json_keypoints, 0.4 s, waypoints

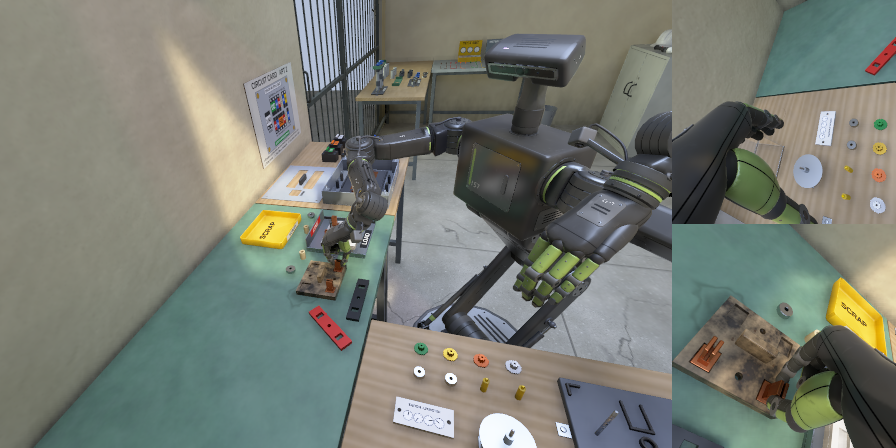R 530 -90 899, 0 1 -100, 80 -60 0, 5, tips 15 32 124, 16 60 125, 6 43 72, -10 40 64, -21 39 57. L 337 372 1171, 0 0 -100, -100 0 0, 96, tips 15 12 123, 21 -106 124, 4 -106 125, -13 -107 122, -28 -104 102. Base. Camera 739 587 1537, -25 -78 -58, -93 36 -8
{"right": {"points": [530.0, -90.9, 1018.9, 520.1, -82.7, 899.0, 539.7, -97.6, 898.9], "thumb": [15.3, 32.3, 124.3], "index": [15.8, 60.4, 125.4], "middle": [6.2, 43.4, 71.7], "ring": [-9.7, 40.3, 63.8], "little": [-21.1, 38.9, 57.4]}, "left": {"points": [337.3, 372.5, 1291.4, 279.0, 372.3, 1171.5, 395.0, 372.4, 1171.3], "thumb": [15.1, 12.0, 123.1], "index": [21.1, -105.7, 124.2], "middle": [4.0, -106.2, 125.3], "ring": [-12.5, -106.9, 121.5], "little": [-28.1, -104.4, 102.2]}, "base": [0.0, 0.0, 0.000]}

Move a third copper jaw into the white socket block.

{"right": {"points": [529.8, -90.6, 1053.0, 521.7, -83.8, 933.1, 537.6, -95.9, 933.0], "thumb": [16.2, 44.2, 120.5], "index": [17.5, 49.1, 122.1], "middle": [6.2, 43.5, 67.3], "ring": [-9.6, 40.2, 59.4], "little": [-20.1, 39.9, 54.4]}, "left": {"points": [337.1, 372.4, 1291.4, 278.9, 372.3, 1171.5, 394.9, 372.4, 1171.3]}}
